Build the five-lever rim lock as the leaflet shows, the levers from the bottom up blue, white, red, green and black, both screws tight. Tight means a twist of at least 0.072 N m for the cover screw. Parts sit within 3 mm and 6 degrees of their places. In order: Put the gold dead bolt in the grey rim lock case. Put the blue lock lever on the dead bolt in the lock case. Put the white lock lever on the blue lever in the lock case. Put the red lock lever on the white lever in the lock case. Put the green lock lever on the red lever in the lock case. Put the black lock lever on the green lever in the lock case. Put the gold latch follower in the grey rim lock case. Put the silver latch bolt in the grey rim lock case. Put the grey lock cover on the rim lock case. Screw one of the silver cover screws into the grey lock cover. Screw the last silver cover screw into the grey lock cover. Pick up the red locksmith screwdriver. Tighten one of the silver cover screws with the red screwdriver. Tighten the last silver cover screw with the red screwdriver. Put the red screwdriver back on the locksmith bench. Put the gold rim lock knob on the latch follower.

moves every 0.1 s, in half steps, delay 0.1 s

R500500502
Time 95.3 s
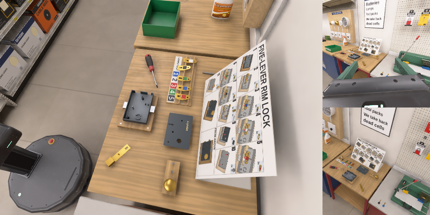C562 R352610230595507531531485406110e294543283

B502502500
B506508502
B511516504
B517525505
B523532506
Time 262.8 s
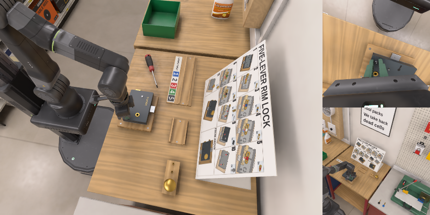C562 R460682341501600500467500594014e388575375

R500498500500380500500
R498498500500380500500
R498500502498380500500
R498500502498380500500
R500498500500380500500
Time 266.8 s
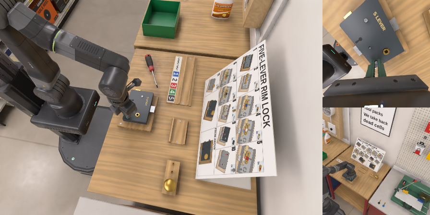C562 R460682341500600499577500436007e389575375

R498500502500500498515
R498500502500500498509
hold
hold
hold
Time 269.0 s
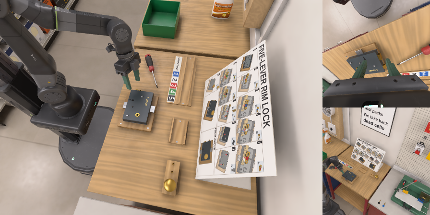C562 R466674377509594468540526588055e382574384

R519498559474408533500
R521500559472410537500
R523504559472412541500
R523504561472412543500
R525506561472414544500
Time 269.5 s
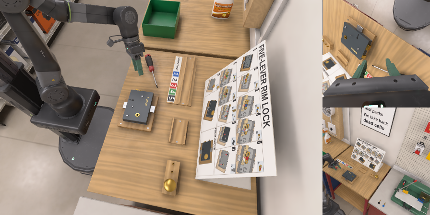C562 R472674393513587453451547574055e391576393

R525506561469416548500
R527508564467418550500
R527510564469422552500
R523516559471432550500
R519520549476444543500
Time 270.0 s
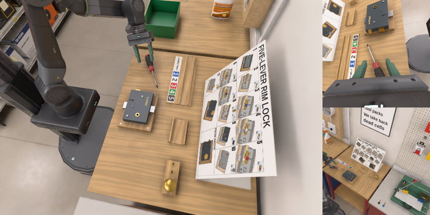C562 R479676411516578440402522501055e402582407

R511520527487466525500
R502518506
R498512498500498500500
hold
hold
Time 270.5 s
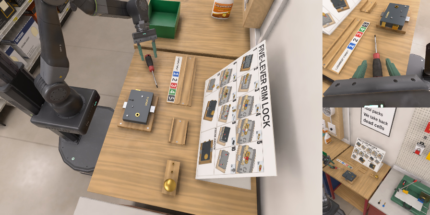C562 R482681418518574435404500473055e407587415

hold
hold
R498498498
R498498496
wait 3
R498510498
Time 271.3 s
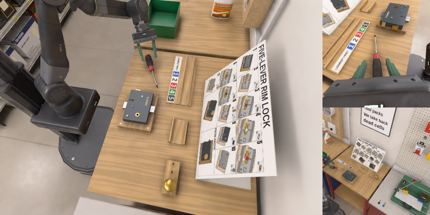C562 R482681418518574435404500473055e407587414

R498522498
R498530498
R498530498
R498528498
R498524498
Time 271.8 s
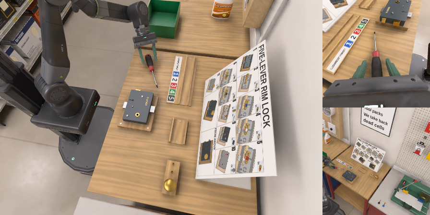C562 R481687417518574435404500473055e409588416

R498514498
R500508498
hold
R498500500
R498498500500500500460
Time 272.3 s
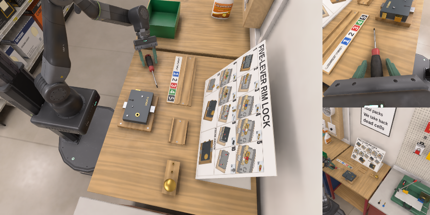C562 R482691417518574435404500473055e411590418

R498498498500500500460
R498498498500500500460
R498498498500500500460
R498500500500500500467
hold
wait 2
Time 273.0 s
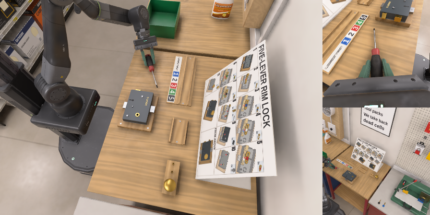C562 R481691417518574435404500473032e411590418

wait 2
R498480498
R498460498
R498440498502500498500
R498430494504502496500
R495430480513506489500
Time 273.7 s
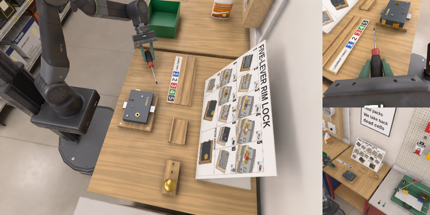C562 R481681418518575436404501473032e408587415

R494436460523512477500
R491438441538518466500
R488440429550522461500
R486438423558526461500
R488436423560528465500
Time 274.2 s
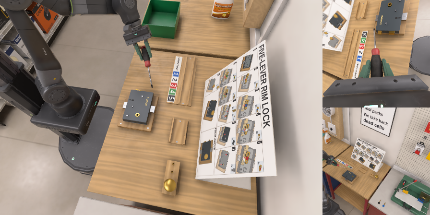C562 R480665404532586460405532494032e390576395

R488436425562528469500
R488438427563530475500
R490442427563530481500
R492446427565528486500
R492454427567528490500
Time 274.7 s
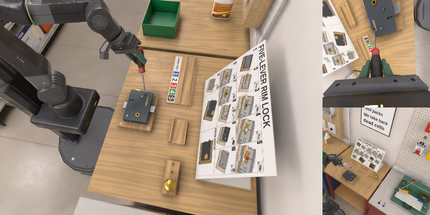C562 R477649384547588502420542543032e362573377

R490462429568528496500
R492474433570526502500
R493482438566522504500
R498494458544512502500
R499504482520504501500
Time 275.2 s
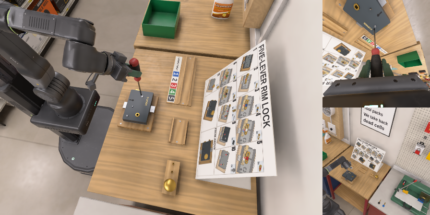C562 R475641365554573542435505576032e361573381

hold
R498502500
hold
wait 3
R500500502
hold
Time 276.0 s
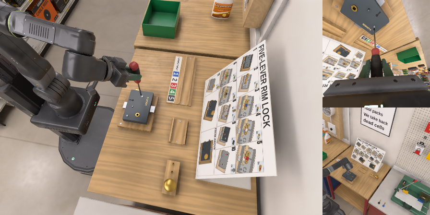C562 R475642364554572545435501576032e364573381

R500500502
R500500502
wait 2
R498508500
R498516502
R500514502
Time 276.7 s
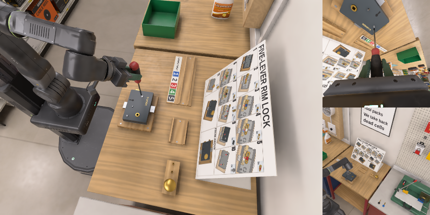C562 R475642365554572545435501576032e364573381

R504510502
R504506502
R504504504
R502502504
R502502502
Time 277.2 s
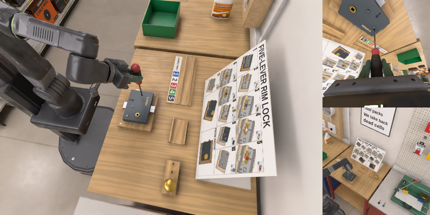C562 R476645365554572545435501576032e365573380

R502504502
R500504500
hold
hold
hold
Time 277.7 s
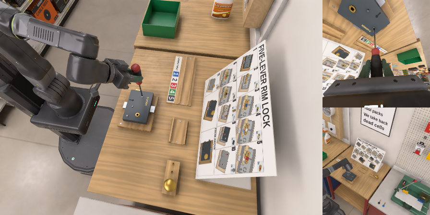C562 R476646365554571545435501576032e366573380

R502504500500528500500
R502506500500554502500
R498506500500564502500
R498506498502564502500
R500506498502558502500
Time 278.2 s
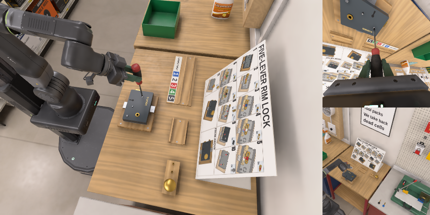C562 R476646365567572521468502595033e355574382

R502506498502552502500
R502506498502542500500
R502504500502522500500
R502502502502506500500
hold
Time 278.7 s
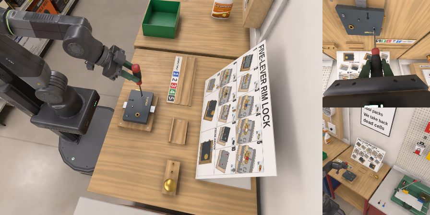C562 R476646365570572497503501600032e348575378

hold
R500504500502522500500
R500504498502542500500
R500504500502552500500
R500504498502558500500
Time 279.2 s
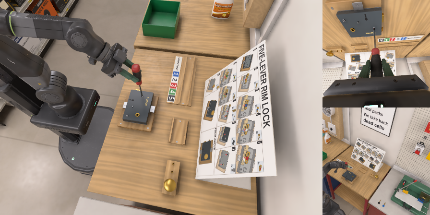C562 R476646364568571483523501597032e349575377

R502504498502564500500
R502504496502566500500
R500502496502556498500
R500502498502530498500
hold
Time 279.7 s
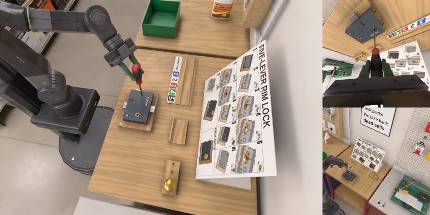C562 R476646364550572452568502574032e361573377

hold
hold
R502500500500496498500
R502496500500488498500
R502486498502488498500
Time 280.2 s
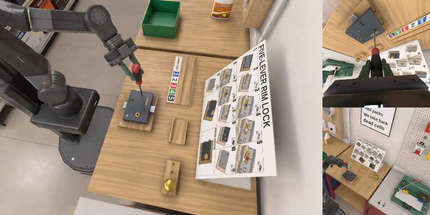C562 R476646364551572453566502575032e362573377

R498476494502488498500
R485482479500470498500
R474492465500450500500
R470496462500446500500
R476498467500454500500
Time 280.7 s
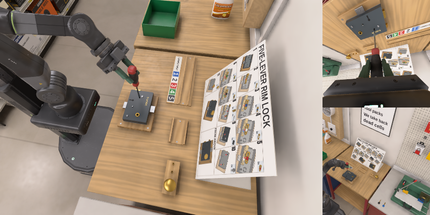C562 R473642359563572471542500591032e350575376

R478500469498458500500
R480500469498458500500
R478498471500456500500
R479498473500456500500
R480500471500454500500
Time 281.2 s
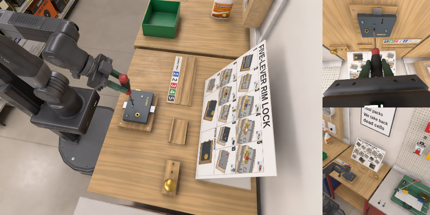C562 R466642350570571498502500600032e342577383

R476500467500448502500
R476498467500448500500
R482498471500456498500
R485500479500468498500
R492500492500484500500
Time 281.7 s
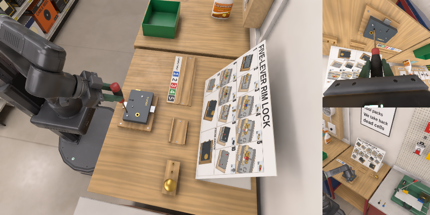C562 R461642342565570528461500592032e356574388

R498500500
hold
hold
R498508498
R498516498
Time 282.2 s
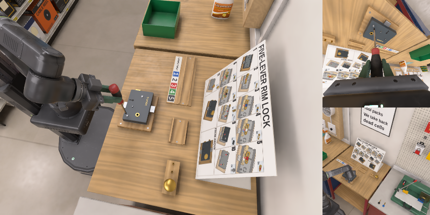C562 R460642341564571530457500590032e358574387

R500516498
R502510500
R504506502
R504506502
R504504502
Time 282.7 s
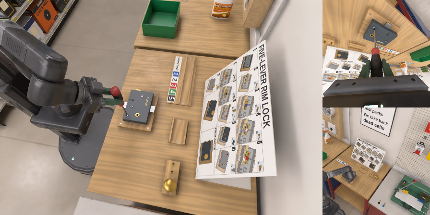C562 R461645341564571530458500591032e360574386

R504504502
hold
R500506500500498500500
hold
hold
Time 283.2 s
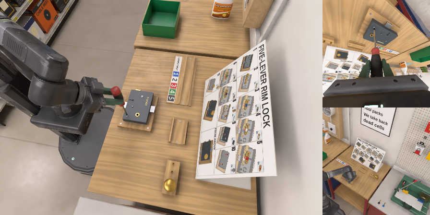C562 R461645341564570531457500590032e360574386

hold
R502506500500528502500
R502508500500554502500
R498508502498562502500
R498510500500560502500
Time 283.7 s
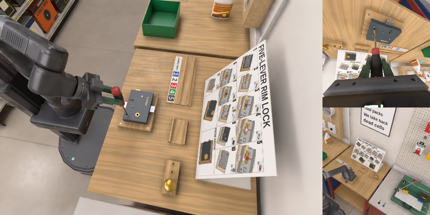C562 R461645341570570513481501598032e353575389

R500510498502556502500
R500508498502550502500
R502508500502544502500
R502506502502526500500
R502506502502510500500
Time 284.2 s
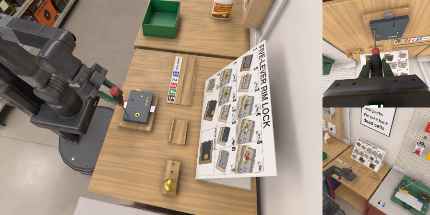C562 R461646341568571480527501596032e339577386

hold
hold
R502506500502520502500
R502506500502540502500
R502506500502550500500
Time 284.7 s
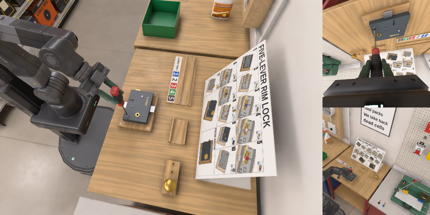C562 R461646341565571472538501592032e339577384

R500506500502558500500
R502506498502564500500
R502506498500566498500
R500506498500556498500
R502506498500532498500
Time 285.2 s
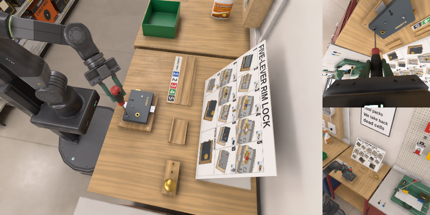C562 R460646341542570443580501560032e349575378

hold
hold
R500502498502496498500
R502498498502490498500
R502484500502490500500
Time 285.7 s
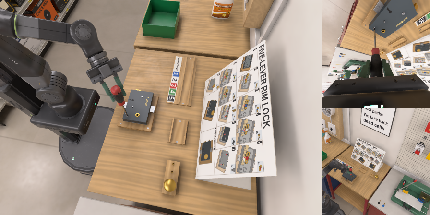C562 R460646341539571441583501556032e352574377

R504470506498492504500
R507474524489484515500
R510490543480470529500
R513506557476460539500
R513518563473454545500
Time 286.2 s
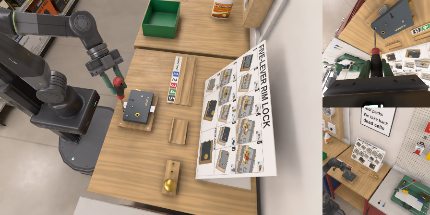C562 R462641347539571441570519569032e351575376

R514524565473452549500
R514530565475452549500
R516536565475452549500
R516542565475452549500
R516546565477452549500
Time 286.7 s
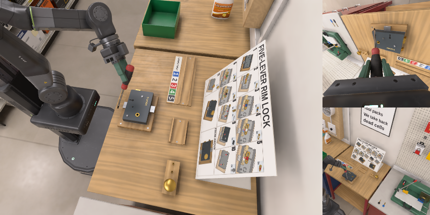C562 R466649365533572439517559579032e363573377

R516548565477452549500
R517548563479450549500
R518548565479450549500
R518546565479452549500
R518546565481452549500
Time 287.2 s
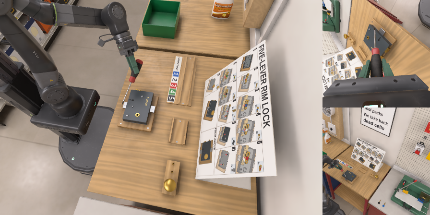C562 R471662383528573438454567558032e380574386

R520544565483450549500
R520540567481450549500
R522536567481452551500
R522532567483452551500
R522524567485450551500
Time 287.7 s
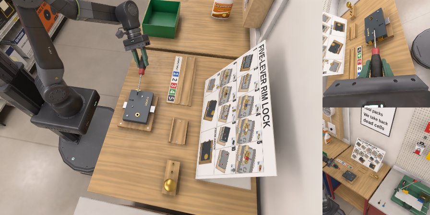C562 R476673401522573436410540515032e396579400

R520518565487452549500
R517520557490458541500
R514526543490466534500
R509538527495480522500
R503546512497490510500
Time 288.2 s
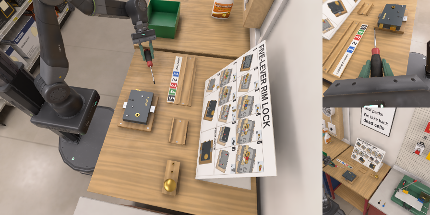C562 R481680417518574435403502476032e406586413

R500546502
R498538498
R498524498
R498512498
hold
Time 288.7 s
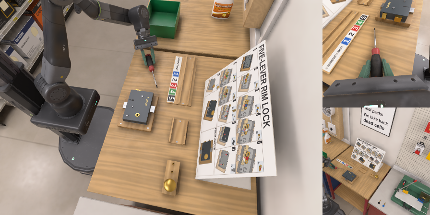C562 R482691418518574435404500474032e411590418

hold
R498502498502500500520
hold
hold
hold
hold
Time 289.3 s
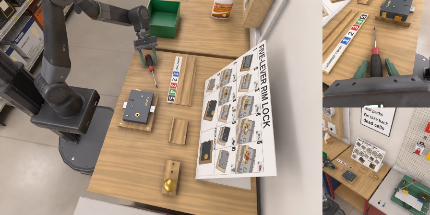C562 R482691418518574435404500474052e411590418

hold
hold
hold
R498496498
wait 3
R498456498
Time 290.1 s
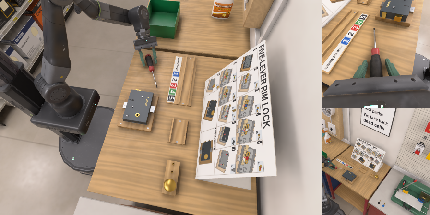C562 R482691417518574435404500474052e411590418

R498418498
R498430494
R501468484500500500510
R507486448500496500500
R513486411500492500500
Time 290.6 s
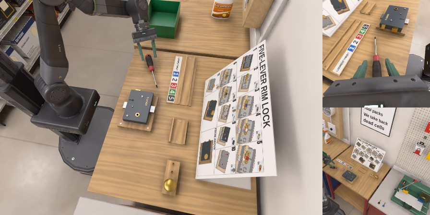C562 R482678415518574436404500473052e406586413

R514488389502490500500
R516492383502490500500
R517494381502490500500
R517494381502490500500
R517494381502490500500
